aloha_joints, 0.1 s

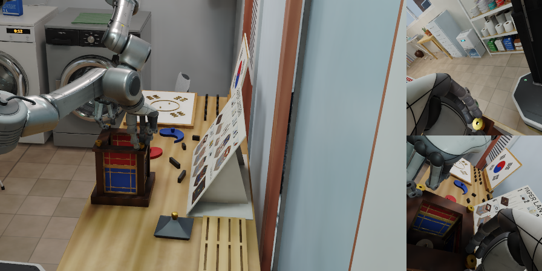R joints 50 45 -62 113 62 -56 2, 583 -60 199, 1 -2 -100, 35 94 -2, 25, tips 15 30 134, 26 71 136, 6 72 135, -11 45 66. L joints 73 50 -87 118 105 -48 -52, 462 60 201, 1 3 -100, 54 84 3, 19, tips 16 -35 133, 25 -69 134, 6 -71 134, -11 -46 60. Torso joints 851. Base. Camera 848 -1397 842, -6 91 -41, 100 9 4
[1.281, 0.870, -1.524, 2.064, 1.829, -0.843, -0.902, 0.18, 0.016, -0.035, 0.133, 0.025, -0.069, 0.134, 0.006, -0.071, 0.134, -0.011, -0.046, 0.060, 0.867, 0.781, -1.076, 1.964, 1.081, -0.976, 0.042, 0.24, 0.015, 0.030, 0.134, 0.026, 0.071, 0.136, 0.006, 0.072, 0.135, -0.011, 0.045, 0.066, 0.851, 0.000, 0.000, 0.000]

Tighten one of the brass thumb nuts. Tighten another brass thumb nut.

[1.210, 0.962, -1.572, 2.211, 1.381, -0.639, -0.270, 0.18, 0.016, -0.035, 0.133, 0.024, -0.068, 0.134, 0.005, -0.071, 0.134, -0.011, -0.046, 0.060, 0.975, 0.765, -1.084, 1.818, 1.520, -1.020, -0.548, 0.23, 0.015, 0.031, 0.134, 0.026, 0.070, 0.136, 0.006, 0.072, 0.135, -0.011, 0.044, 0.070, 0.851, 0.000, 0.000, 0.000]
